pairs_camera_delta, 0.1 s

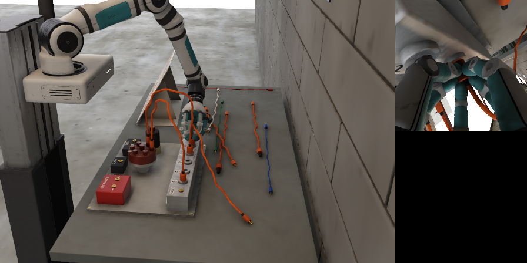R -21 24 1692, -8 90 -43, -7 -43 -90, 16, tips 0 -12 144, 13 -3 146, 11 15 147, -11 15 146, -13 -3 146. Base. Camera 832, 0 -91 -42

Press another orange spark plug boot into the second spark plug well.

position x=+0 y=+0 z=+0 rotation rx=+0.4 ry=+0.0 rz=+0.1 grip=-15 thumb thumb_x=+0 thumb_y=-6 thumb_z=+1 index index_x=+0 index_y=-2 index_z=-2 middle middle_x=-1 middle_y=-3 middle_z=-3 ring ring_x=+1 ring_y=-2 ring_z=-2 little little_x=-1 little_y=-2 little_z=-1
